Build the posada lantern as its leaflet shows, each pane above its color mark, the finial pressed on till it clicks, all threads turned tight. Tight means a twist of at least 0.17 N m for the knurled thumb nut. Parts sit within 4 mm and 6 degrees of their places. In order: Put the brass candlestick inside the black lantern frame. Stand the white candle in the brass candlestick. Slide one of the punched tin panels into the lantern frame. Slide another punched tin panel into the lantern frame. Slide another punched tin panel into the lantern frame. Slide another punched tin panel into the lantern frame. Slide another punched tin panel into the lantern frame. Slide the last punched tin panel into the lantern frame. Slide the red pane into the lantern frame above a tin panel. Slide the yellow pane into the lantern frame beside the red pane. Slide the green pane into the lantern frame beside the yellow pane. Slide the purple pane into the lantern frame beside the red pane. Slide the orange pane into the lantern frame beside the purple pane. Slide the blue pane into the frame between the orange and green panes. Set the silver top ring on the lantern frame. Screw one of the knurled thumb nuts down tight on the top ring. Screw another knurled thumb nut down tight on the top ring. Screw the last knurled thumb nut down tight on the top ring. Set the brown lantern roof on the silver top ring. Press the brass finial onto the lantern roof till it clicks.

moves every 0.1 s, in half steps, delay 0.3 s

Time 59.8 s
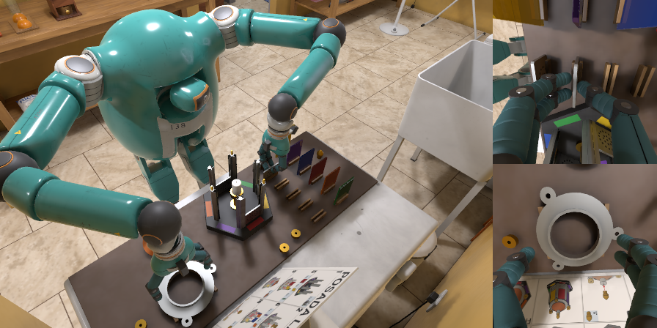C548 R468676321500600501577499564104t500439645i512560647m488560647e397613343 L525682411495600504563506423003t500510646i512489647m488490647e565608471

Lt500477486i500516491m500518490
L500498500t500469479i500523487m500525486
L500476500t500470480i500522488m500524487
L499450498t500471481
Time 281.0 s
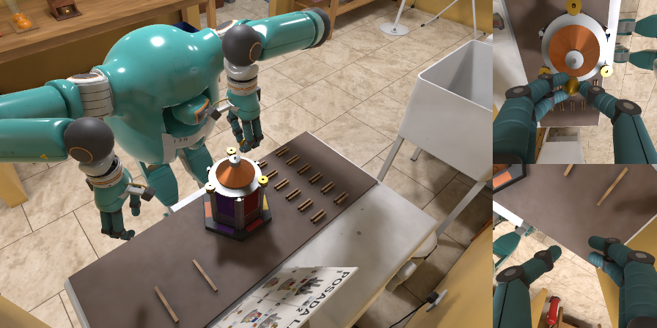C548 R443647340500600500481500402034t500474646i512525646m488525647e369596351 L500628382500600500444500583010t500512645i512485646m488485646e542589440

L500500500
hold
L500502500t500472484i500526488
L500510504495500498500
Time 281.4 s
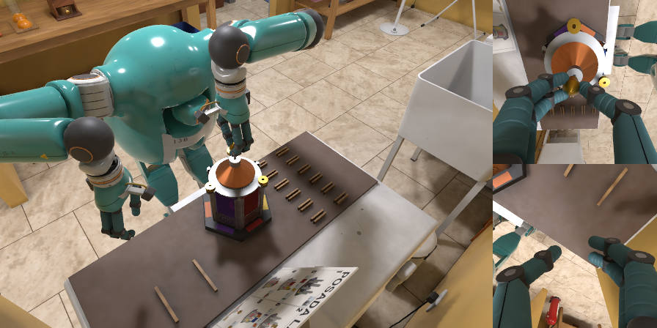C548 R443647340500600500481500402034t500474646i512525646m488525647e369596351 L498628380500600499444501583010t500512645i512485646m488485646e540588439

L500518509491500495500
L501518506494500496500
L499516503497500499500
L500516500
L500514500
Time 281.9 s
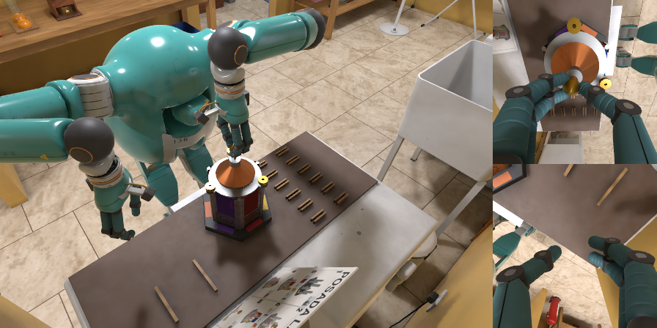C548 R443647340500600500481500402034t500474646i512525646m488525647e369596351 L498630381502600495444505582010t500512645i512485646m488485646e542589440

L500508500
hold
hold
L500504500
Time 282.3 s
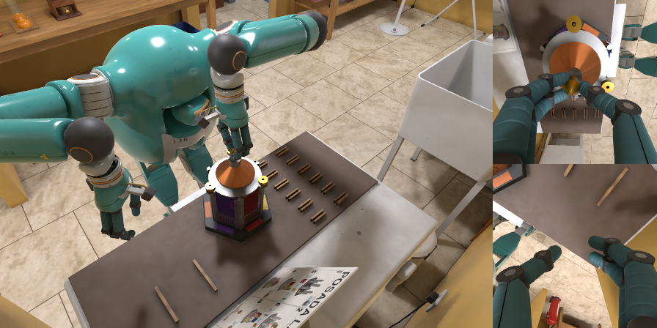C548 R443647340500600500481500402034t500474646i512525646m488525647e369596351 L498633381502600495444506582010t500512645i512485646m488485646e543590440

L500510500
L500514500
L500518500
L500520500
L502522499
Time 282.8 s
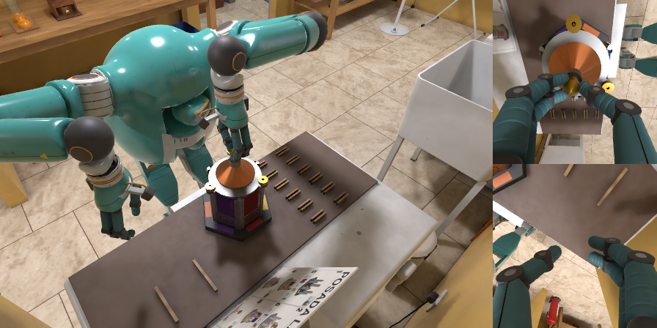C548 R443647340500600500481500402034t500474646i512525646m488525647e369596351 L497634381502600494444506582010t500512645i512485646m488485646e543590440

Lt500471483i500524489
hold
L500514500
L500506500
L499500498
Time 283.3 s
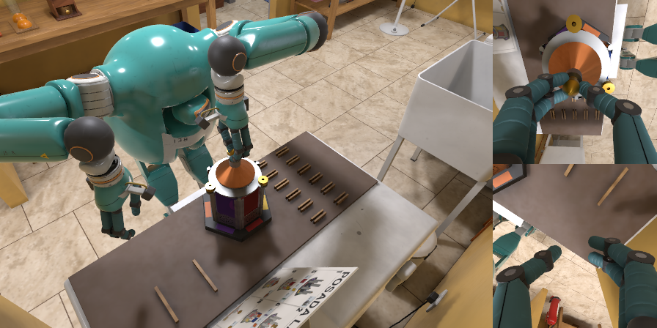C548 R443647340500600500481500402034t500474646i512525646m488525647e369596351 L498634381502600493444507582010t500512645i512485646m488485646e543591440

L499496498
L500492500
L500492500
L500494500
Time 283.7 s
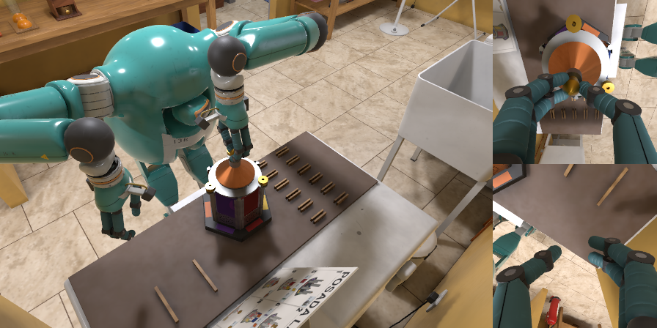C548 R443647340500600500481500402034t500474646i512525646m488525647e369596351 L498634381502600494444506582010t500512645i512484646m488485646e543591440

hold
hold
hold
L500502500
